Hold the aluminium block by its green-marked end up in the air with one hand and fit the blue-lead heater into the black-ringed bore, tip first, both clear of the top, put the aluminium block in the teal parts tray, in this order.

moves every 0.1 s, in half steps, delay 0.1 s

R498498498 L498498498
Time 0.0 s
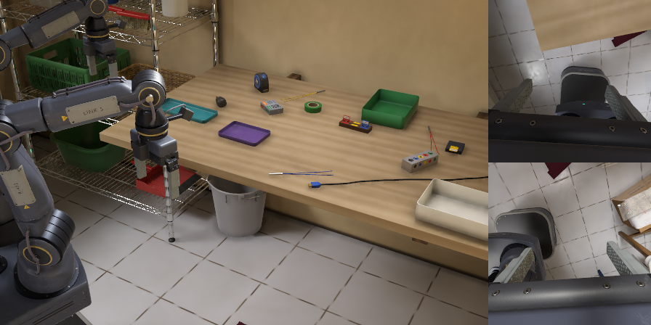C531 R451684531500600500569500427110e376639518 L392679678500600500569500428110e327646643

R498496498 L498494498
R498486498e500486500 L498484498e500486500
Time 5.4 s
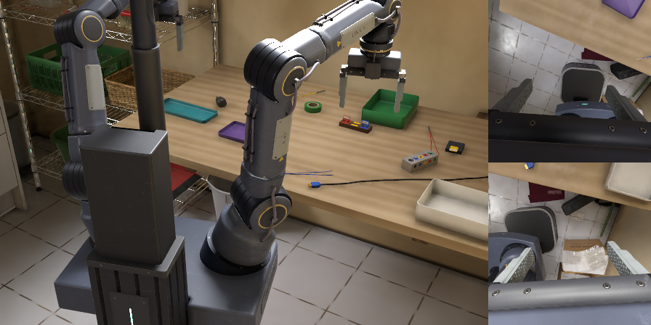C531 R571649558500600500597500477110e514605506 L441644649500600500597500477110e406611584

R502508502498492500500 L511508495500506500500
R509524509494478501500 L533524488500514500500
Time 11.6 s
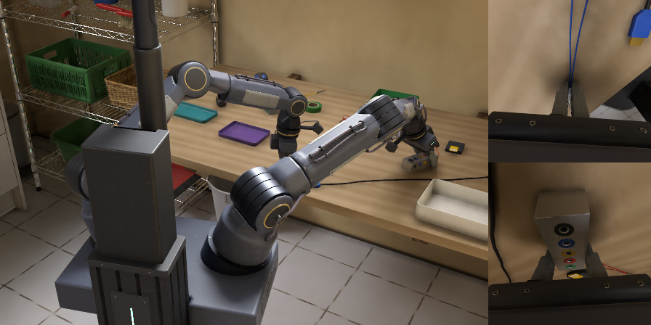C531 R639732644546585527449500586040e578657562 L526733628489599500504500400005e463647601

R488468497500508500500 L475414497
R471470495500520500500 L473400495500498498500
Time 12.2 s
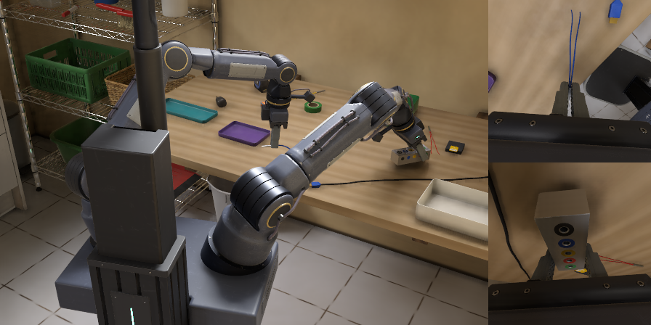C531 R628727642551585512477500597040e569648568 L520709627498600500506500400005e449632599

R401496482500560500500 L504500503503494459500
R395498483500560500500 L503500506505494457500
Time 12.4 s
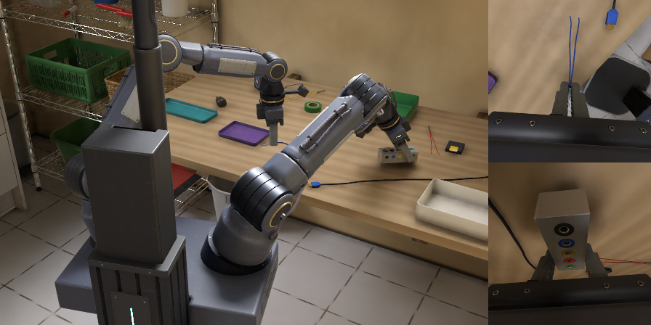C531 R620727641553585503494500600040e567646570 L521709628508600500508500400005e445630599

R391500485498558500500e463504543 L503494508505494457500e429482515
R398508488498552500500 L499486510505494457500
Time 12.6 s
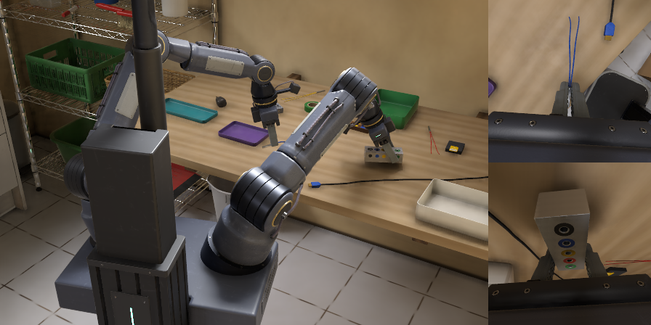C531 R606727639552585489522500598040e560645576 L522709629527596503511500401005e434626601

R412518491500542500500 L497478512505492455500
R441518493500528502500 L494470515507492455500
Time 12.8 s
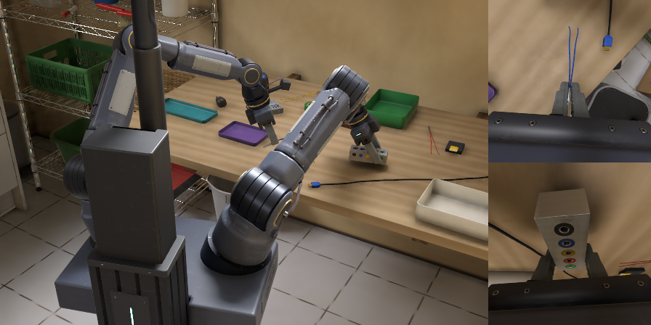C531 R596729638549584479539500592040e557646580 L522707630542590506513500401005e426624602

R471514493500514502500 L488466516507494457500
R490508497 L484462516507494457500
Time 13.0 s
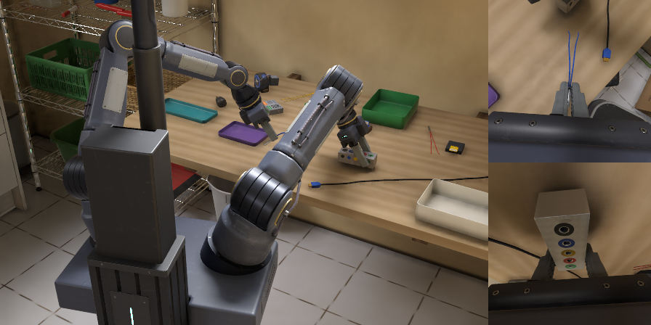C531 R591731637547585475547500588040e556647581 L521704632557582509516500401005e419623602

R494506499500500500522 L480456519507494457500
R496502499 L476450519509494457500
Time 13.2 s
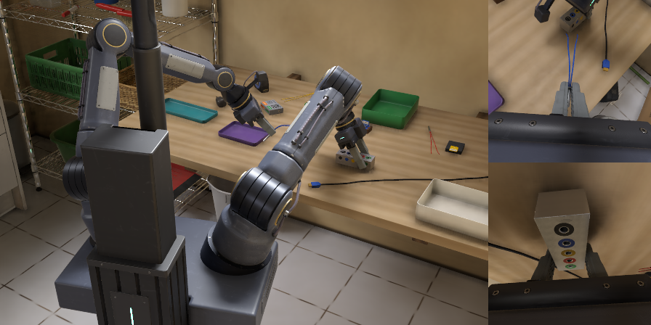C531 R590732637547585475548500588040e556647582 L519700634569571513519500402005e410623603

R498500498 L470446518509494457500
L462442517509494459500
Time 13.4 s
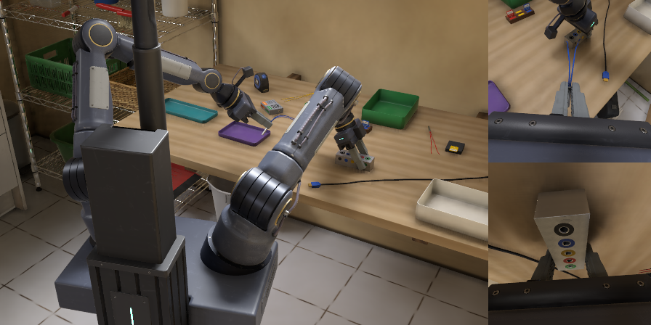C531 R590732637547585475548500588044e556647582 L517696636577562516520500402005e405624604

L456438519511492456500
L450436518511494456500
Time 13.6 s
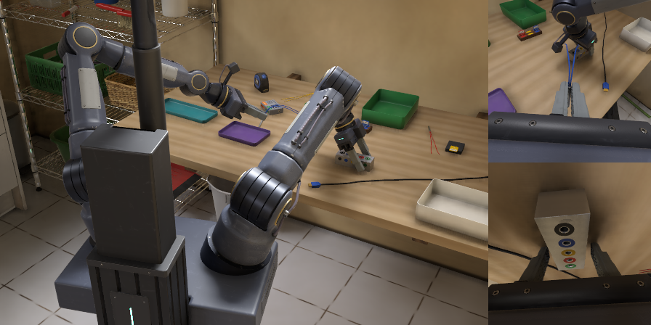C531 R590732637547585475548500588062e556648582 L513690638585549520523500403005e395628606

L446434517511494458500
L447440513510494465500
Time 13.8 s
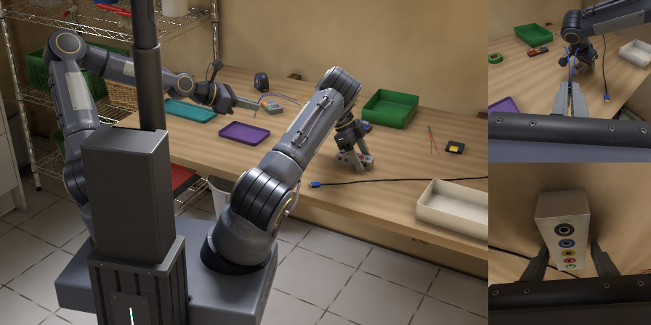C531 R590732637547585475548500588062e556648582 L508683640591534524526500403005e384634608

R500496498500500502500 L455450508509496471500
R500496498503500506500 L470468506506498479500
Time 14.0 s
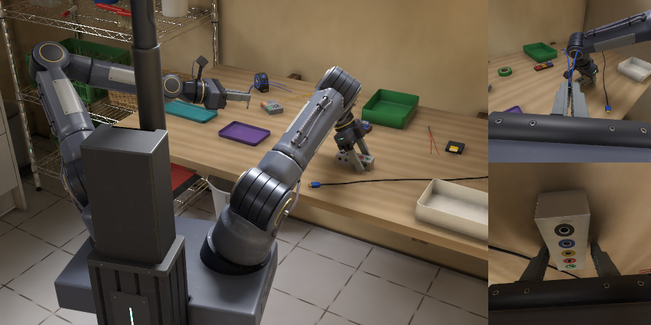C531 R590732637547585475548500588062e556648582 L502676641594520528528500404005e374642608

R500496500508500513500 L486484502503500490500
R500500498515500526500 L496494499
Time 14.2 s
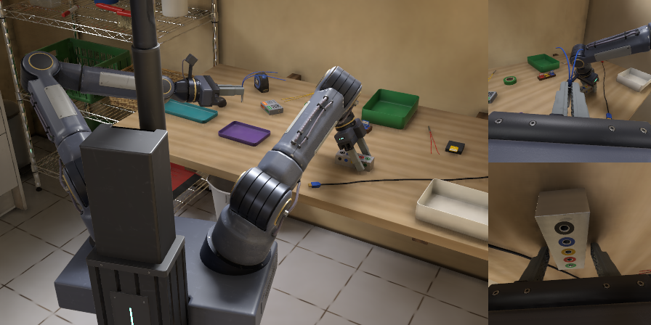C531 R590732637544587476548500588062e558647580 L498672642595511529529500404005e367649609

R498502498521500540500
R498502498526500549500
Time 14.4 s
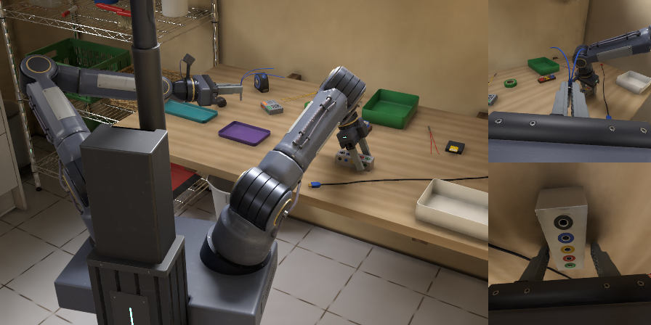C531 R590732637534592481548500588062e562646575 L498672642595510529529500404005e367649609

R496502500531500555500
R496500500531500555500
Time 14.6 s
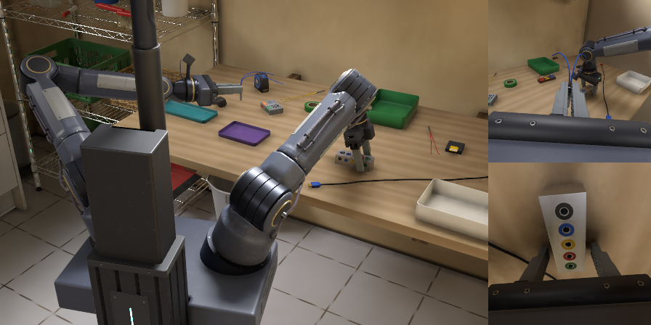C531 R590733637515598491548501588062e568647569 L498672642595510529529500404005e367649609

R498498502529500553500
R498498502523500540500
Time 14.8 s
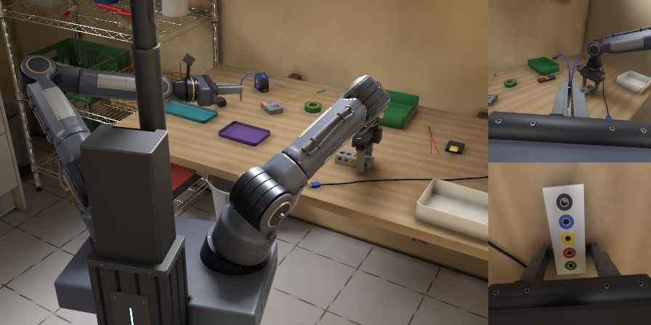C531 R589733638495600503547500588062e574650563 L498672642595511529529500404005e367649609

R498500500515500526500
R496500499508500513500
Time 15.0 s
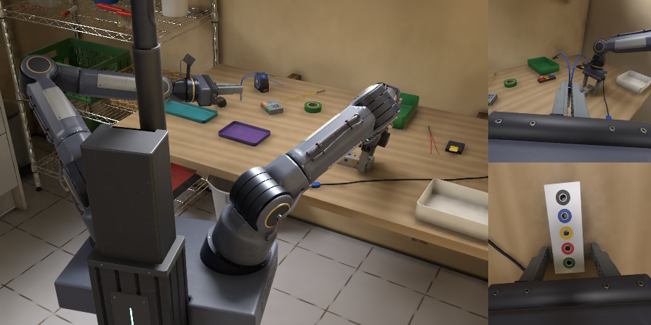C531 R589733638483598509547500588062e576651561 L498672642595511529529500404005e367649609

hold
hold
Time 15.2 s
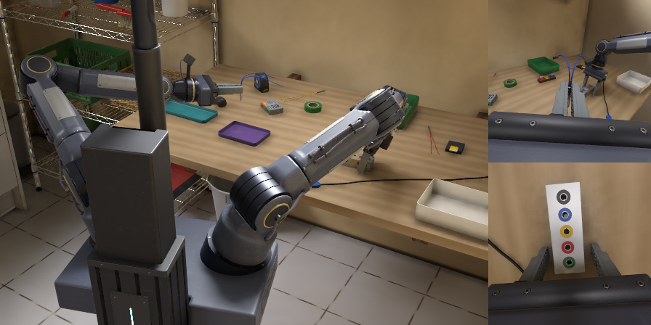C531 R589733638478597512547500588062e577653560 L498672642595511529529500404005e367649609

hold
R500498498
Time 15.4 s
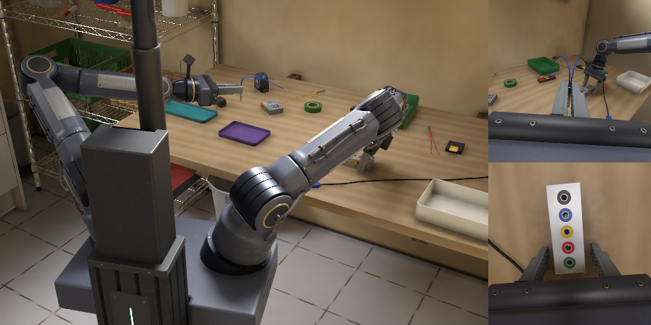C531 R589733638478597512547500588062e577653560 L498672642595511529529500404005e367649609

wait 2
R500500498 L500500498
hold
